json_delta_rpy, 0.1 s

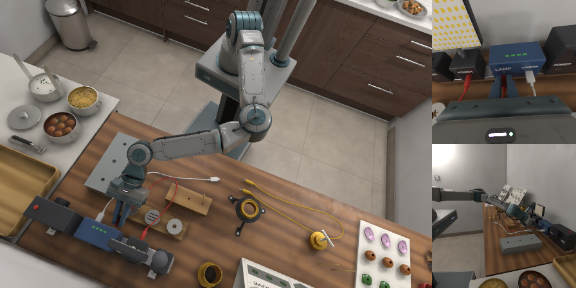R 807 17 59, 80 17 -57, 20 -98 -1, 11. Base. Camera 842 254 881, -46 -14 -88, -51 85 14

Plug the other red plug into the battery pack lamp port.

{"arm": {"position": {"x": 1.9, "y": 1.0, "z": 0.0}, "grip": 0.05}, "base": {"forward": -0.4, "left": 0.0, "turn_left": 0.0}}
